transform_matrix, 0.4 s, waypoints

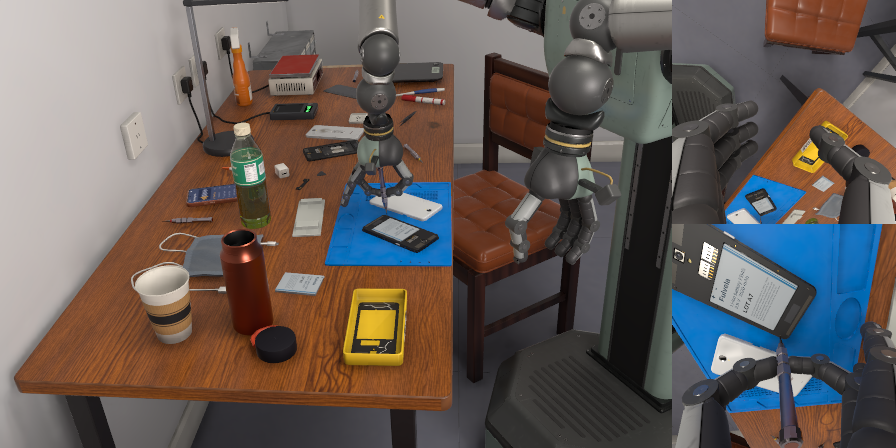R 449 -239 59, -6 -7 -100, 80 -59 0, 5, tips 0 -13 129, 23 81 144, 0 10 131, -23 81 144. L 472 291 216, 18 0 -98, 98 -2 18, 52, tips 0 36 145, 23 -34 146, 0 -34 146, -23 -34 146. Base. Camera 1056 971 770, -33 -80 -49, -90 42 -8
right matrix: 0.591 0.805 -0.058 0.449 0.801 -0.594 -0.072 -0.239 -0.092 -0.004 -0.996 0.059; gripper: 0.005; thumb: 0.000 -0.013 0.129; index: 0.023 0.081 0.144; middle: 0.000 0.010 0.131; ring: -0.023 0.081 0.144
left matrix: 0.014 0.983 0.183 0.472 1.000 -0.015 0.004 0.291 0.007 0.183 -0.983 0.216; gripper: 0.052; thumb: 0.000 0.036 0.145; index: 0.023 -0.034 0.146; middle: 0.000 -0.034 0.146; ring: -0.023 -0.034 0.146
base: 0.000 0.000 0.000

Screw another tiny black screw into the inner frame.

right matrix: 0.993 0.077 -0.094 0.446 0.077 -0.997 -0.004 -0.240 -0.094 -0.003 -0.996 0.057; gripper: 0.000; thumb: 0.000 0.008 0.113; index: 0.023 0.082 0.144; middle: 0.000 -0.023 0.098; ring: -0.023 0.082 0.144
left matrix: 0.014 0.983 0.182 0.473 1.000 -0.015 0.004 0.291 0.007 0.182 -0.983 0.217; gripper: 0.053; middle: 0.000 -0.034 0.147; ring: -0.023 -0.034 0.147
